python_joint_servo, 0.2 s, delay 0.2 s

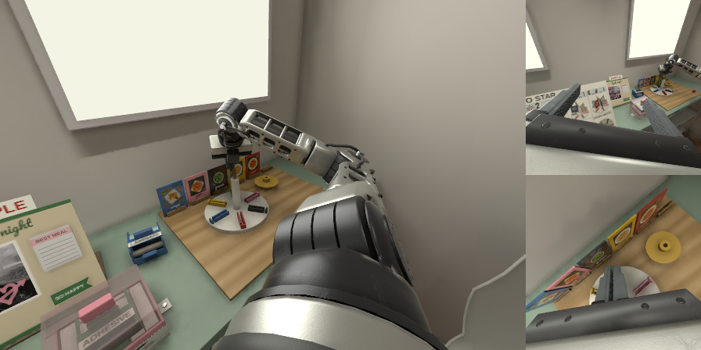R joints -33 75 53 107 -124 93 53, 362 -598 140, 32 -43 -84, -81 -59 0, 3. L joints 19 57 46 135 -63 74 -10, 303 240 379, 60 -79 -11, -79 -57 -22, 110. Torso joints 273. Base. Head -70 28. Camera 71 -86 414, 29 -83 -47, -94 -33 0
right.servo_j([-0.574, 1.314, 0.929, 1.868, -2.170, 1.631, 0.926])
right.gripper.move(0.003)
left.servo_j([0.330, 1.002, 0.804, 2.362, -1.099, 1.287, -0.180])
left.gripper.move(0.110)
torso.move(0.273)
base.move(0.000, 0.000, 0.000)
head.move(-1.229, 0.494)

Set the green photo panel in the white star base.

right.servo_j([-0.586, 1.291, 0.902, 1.879, -2.192, 1.598, 0.938])
right.gripper.move(0.000)
head.move(-1.227, 0.495)
